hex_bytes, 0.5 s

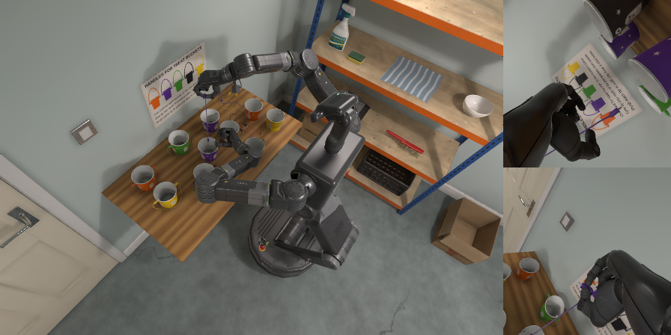R -139 845 840, -31 95 1, -95 -31 2, 0, tips 19 36 106, 19 54 108, 6 45 62, -10 43 56, -22 42 51. L -104 1116 848, -99 0 11, -11 -1 -99, 22, tips 16 -21 106, 17 -73 108, 7 -43 74, -10 -40 66, -21 -39 60. Base. Camera 2143, 6 85 52, 100 -7 0

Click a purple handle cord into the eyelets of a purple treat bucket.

8037FC7FF800800800FF680080080080080080080080080080080080080080080080B7A8888800800800C60800800800800800800800800800800800800800800800800800800
